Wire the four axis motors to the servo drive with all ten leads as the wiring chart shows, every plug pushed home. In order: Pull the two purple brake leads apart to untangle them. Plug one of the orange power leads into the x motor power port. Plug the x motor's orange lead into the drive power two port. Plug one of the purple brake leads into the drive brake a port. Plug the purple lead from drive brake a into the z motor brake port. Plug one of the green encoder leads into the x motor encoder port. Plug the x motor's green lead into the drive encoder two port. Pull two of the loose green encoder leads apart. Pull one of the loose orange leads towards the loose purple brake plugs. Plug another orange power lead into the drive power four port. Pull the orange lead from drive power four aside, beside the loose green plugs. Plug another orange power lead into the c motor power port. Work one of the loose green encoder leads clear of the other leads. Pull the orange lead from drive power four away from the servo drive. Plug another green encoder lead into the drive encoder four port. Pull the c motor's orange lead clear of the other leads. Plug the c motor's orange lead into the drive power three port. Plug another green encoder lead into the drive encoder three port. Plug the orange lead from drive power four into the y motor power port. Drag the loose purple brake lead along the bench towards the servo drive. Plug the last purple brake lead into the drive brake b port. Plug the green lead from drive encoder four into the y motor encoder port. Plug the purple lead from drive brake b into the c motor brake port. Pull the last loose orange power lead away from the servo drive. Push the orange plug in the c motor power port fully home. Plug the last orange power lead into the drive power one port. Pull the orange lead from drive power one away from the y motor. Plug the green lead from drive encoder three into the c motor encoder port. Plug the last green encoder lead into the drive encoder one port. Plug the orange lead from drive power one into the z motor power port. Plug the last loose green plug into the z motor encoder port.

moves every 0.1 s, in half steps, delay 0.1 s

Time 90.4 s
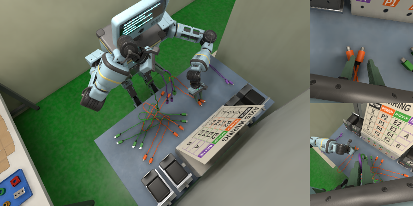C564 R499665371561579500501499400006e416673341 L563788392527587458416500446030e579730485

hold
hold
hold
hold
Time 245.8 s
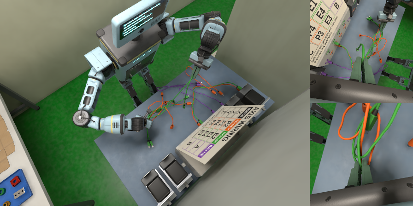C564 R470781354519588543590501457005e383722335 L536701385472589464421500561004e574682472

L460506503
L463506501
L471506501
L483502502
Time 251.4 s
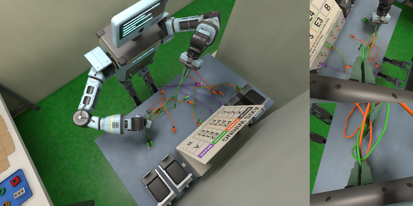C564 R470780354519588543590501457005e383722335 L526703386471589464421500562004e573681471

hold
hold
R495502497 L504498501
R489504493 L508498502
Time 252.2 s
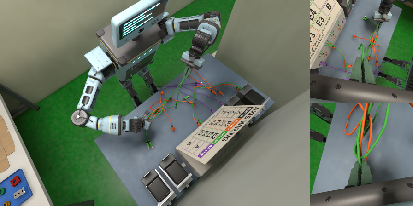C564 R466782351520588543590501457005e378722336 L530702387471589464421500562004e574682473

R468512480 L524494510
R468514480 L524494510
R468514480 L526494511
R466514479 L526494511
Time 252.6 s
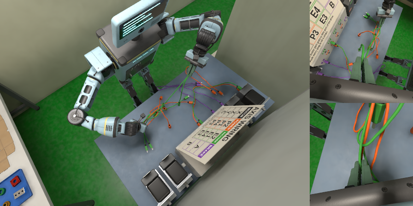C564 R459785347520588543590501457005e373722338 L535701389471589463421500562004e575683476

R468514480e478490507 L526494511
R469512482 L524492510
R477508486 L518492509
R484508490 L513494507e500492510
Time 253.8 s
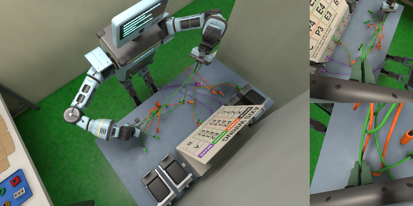C564 R451788342520588543590501457005e368721340 L541700391471589464421500562004e576683479

hold
hold
hold
hold
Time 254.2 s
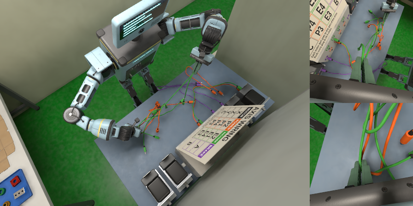C564 R451788342520588543590501457005e368721340 L541700391471589464421500562004e576683479

hold
hold
hold
hold
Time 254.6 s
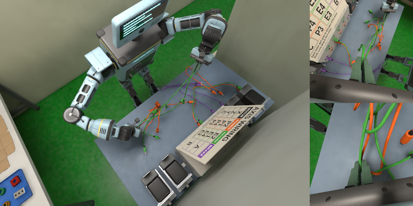C564 R451788342520588543590501457005e368721340 L541700391471589464421500562004e576683479

hold
hold
hold
hold
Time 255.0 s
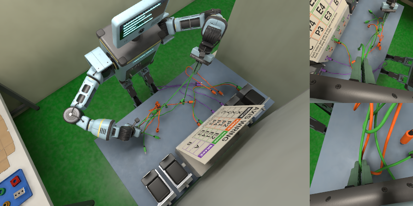C564 R451788342520588543590501457005e368721340 L541700391471589464421500562004e576683479

R501502502 L495494497500500500500
R503504505 L485492492
R508508508 L470490487498502501500
R512510509 L457490481495506503500
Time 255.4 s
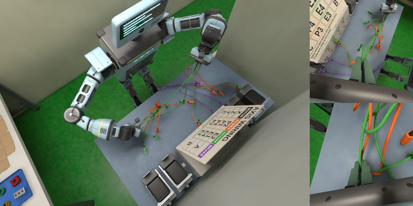C564 R452788343520588543590501457005e369721340 L539700390471588464421500562004e576683478

R514512512 L452488478495506503500
R516512512 L450488475497506505500
R516510512 L448488475497506505500
R516510512 L448488475495506505500e486488474
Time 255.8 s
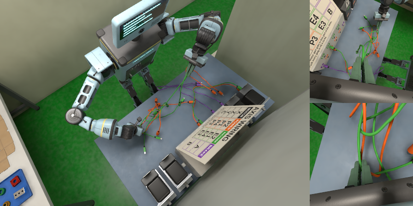C564 R455791345519588543590501457005e371723339 L530697386467587462424499565004e573682472

R514510512 L448488477495506503500
R512508511 L448488477495506503500
R510508509 L448492475495506505500
R507504504 L450496475495504505500
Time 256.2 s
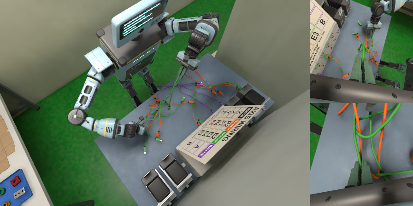C564 R458793348519588543590501457005e374724338 L517695379463584461427500569004e569680463

R504502501 L451500473497504503500
L449502473497506503500e479492468
L449504471495506505500
L451504472495504505500
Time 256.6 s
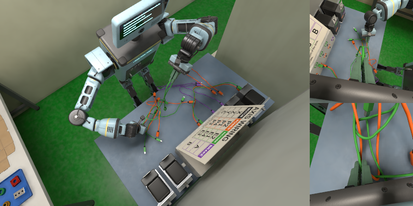C564 R459793348519588543590501457005e374724338 L506695374459582460430499572004e565679456

L453504474497504503500
L451504473497504503500
L451506473495504503500
L451506472495504503500e476498471
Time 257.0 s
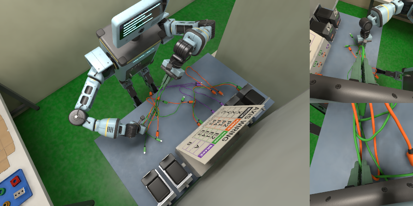C564 R459793348519588543590501457005e374724338 L495696368455580460432499574004e560679449

L453504474497504503500e474498471
L457502475497504505500e476502471
L467502482497504503500e484502482
L478500488
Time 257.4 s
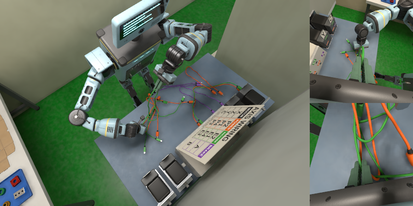C564 R459793348519588543590501457005e374725338 L486697363452578459435499576004e556679444

L491502496
L499502498500500502500
hold
hold
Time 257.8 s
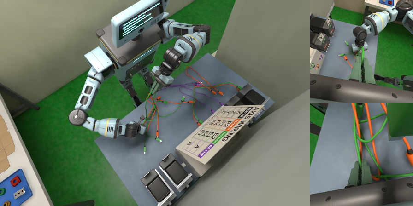C564 R459793348519588543590501457005e374724338 L483697361451577459435499576004e554679442

hold
hold
hold
hold
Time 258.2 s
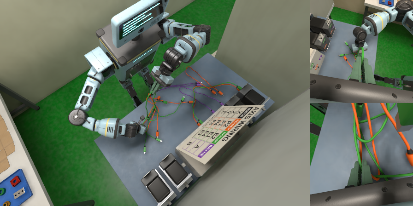C564 R459793348519588543590501457005e374724338 L483697361451577459435499576004e554679442

hold
hold
hold
hold
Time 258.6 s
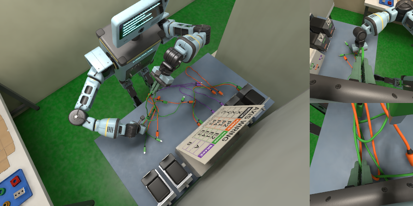C564 R459793348519588543590501457005e374724338 L483697361451577459435499576004e554679442

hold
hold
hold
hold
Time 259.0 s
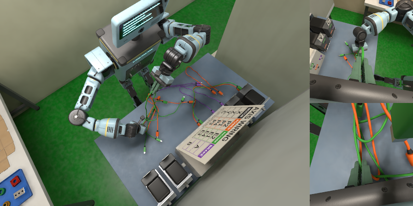C564 R459793348519588543590501457005e374724338 L483697361451577459435499576004e554679442

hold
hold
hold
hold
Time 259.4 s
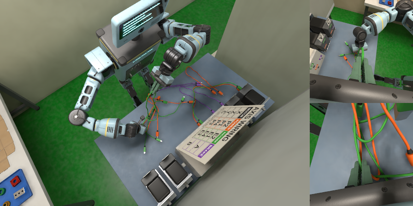C564 R459793348519588543590501457005e374724338 L483697361451577459435499576004e554679442

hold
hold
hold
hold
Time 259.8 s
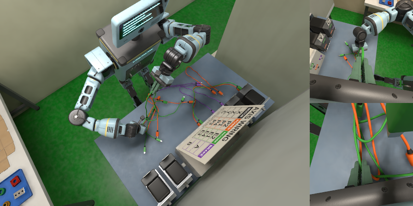C564 R459793348519588543590501457005e374724338 L483697361451577459435499576004e554679442

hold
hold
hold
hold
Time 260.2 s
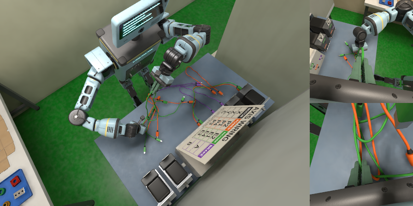C564 R459793348519588543590501457005e374724338 L483697361451577459435499576004e554679442

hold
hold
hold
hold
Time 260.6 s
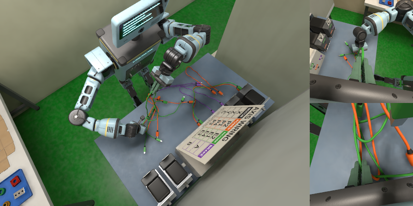C564 R459793348519588543590501457005e374724338 L483697361451577459435499576004e554679442

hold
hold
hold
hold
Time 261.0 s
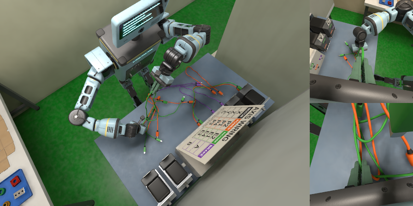C564 R459793348519588543590501457005e374724338 L483697361451577459435499576004e554679442

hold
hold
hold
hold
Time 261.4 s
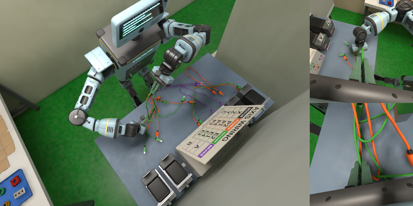C564 R459793348519588543590501457005e374724338 L483697361451577459435499576004e554679442

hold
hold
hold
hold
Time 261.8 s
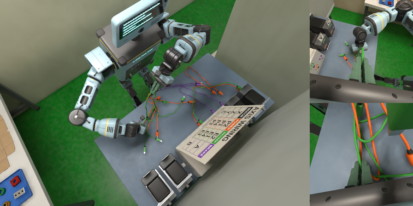C564 R459793348519588543590501457005e374724338 L483697361451577459435499576004e554679442

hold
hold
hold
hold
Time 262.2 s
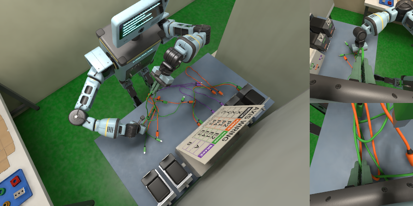C564 R459793348519588543590501457005e374724338 L483697361451577459435499576004e554679442

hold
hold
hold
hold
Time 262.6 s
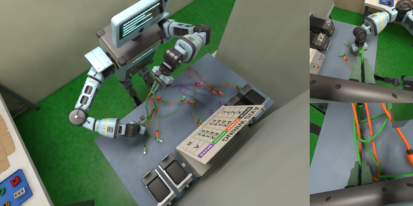C564 R459793348519588543590501457005e374724338 L483697361451577459435499576004e554679442

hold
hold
R500500500500500500523
hold
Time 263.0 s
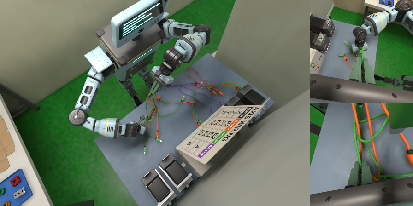C564 R459793348519588543590501457005e374724338 L483697361451577459435499576004e554679442

hold
hold
hold
hold
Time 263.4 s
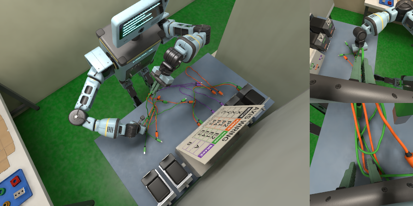C564 R459793348519588543590501457028e374724338 L483697361451577459435499576004e554679442

hold
R500496500
R500486502
R497474503
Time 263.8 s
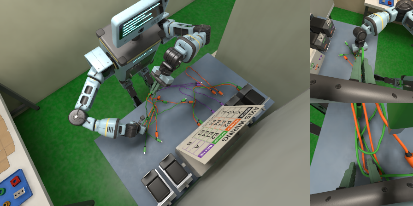C564 R459793348519588543590501457028e374724338 L483697361451577459435499576004e554679442

R499466506500500500522
R503462513498500500500
R509464521498504501500
R515472531495506503500
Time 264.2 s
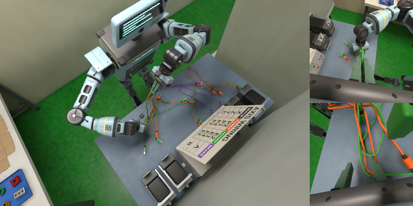C564 R459785350520589542590500457050e373721338 L483697361451577459435499576004e554679442

R521478540493506504500
R524480543493508504500
R524480543495508503500e523490491
R522482543495506503500
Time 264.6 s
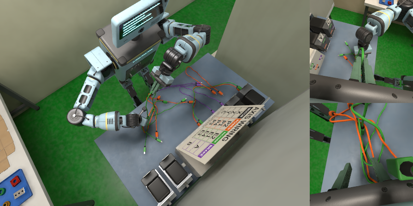C564 R463780359519591536587501452050e376720337 L483697361451577459435499576004e554679442

R520484536495506503500
R514490526495504503500
R509494515498502501500
R502498507
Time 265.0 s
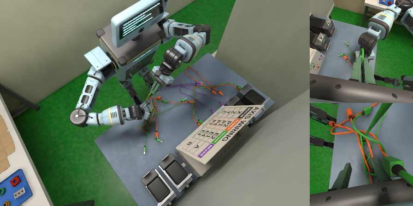C564 R467777366519593532586501448050e381719335 L483697361451577459435499576004e554679442

hold
hold
R499500504498508501472
R496498509495520503500
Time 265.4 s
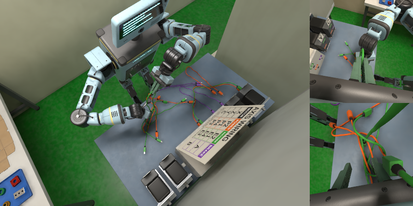C564 R467777366519593532585501447050e381719335 L483697361451577459435499576004e554679442

R489498518495534505500
R486498525492544508500
R485496529489552510500
R484496531491556512500
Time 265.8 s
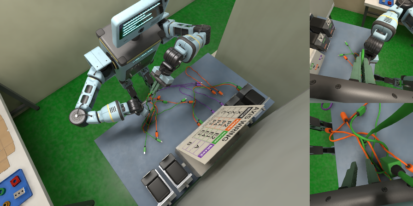C564 R465777370521595523571501429022e379719336 L483697361451577459435499576004e554679442

R482496531493556513500e522494493
R485498529493556513500
R491500527495558513500
R505502522497558512500
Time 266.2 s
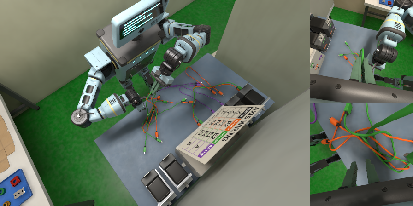C564 R462776376519598507536500407022e384718334 L483698361451577459435499576004e554680442

R517506516499558512500
R528508513501558511500
R533510510502558509500e570508499
R533510510502558509500
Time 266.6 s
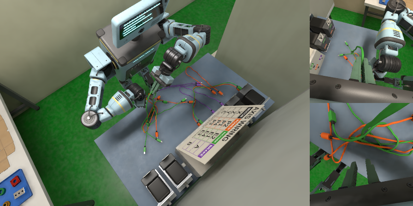C564 R465777380512599499493500400022e397721333 L483697361451577459435499576004e554680442

R532510512502558509500
R532510512504556509500
R532508512504554507500
R530508512504552507500
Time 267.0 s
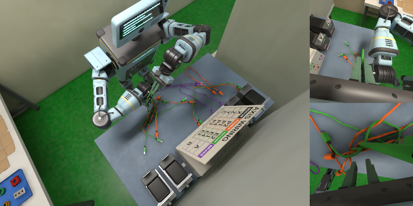C564 R473779383503600497447500415022e414724334 L483697361451577459435499576004e554679442

R522506510505540505500
R515504506503524503500
R506502501500512500500
hold
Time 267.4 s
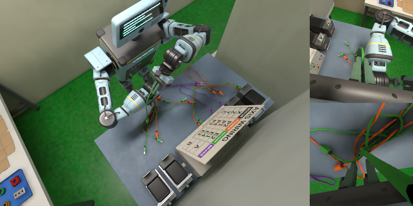C564 R477780385499600500427499432022e418726335 L483697361451577459435499576004e554679442

hold
hold
hold
hold
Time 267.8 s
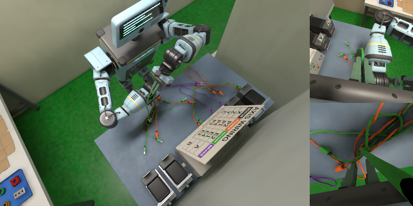C564 R477780384499600499426499432022e418726335 L483697361451577459435499576004e554679442

hold
hold
hold
hold
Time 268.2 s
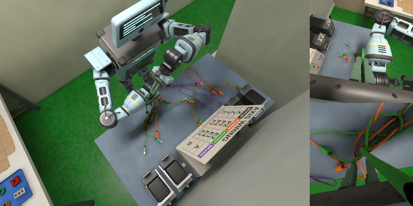C564 R477780384500600499426499432022e418726335 L483697361451577459435499576004e554679442

hold
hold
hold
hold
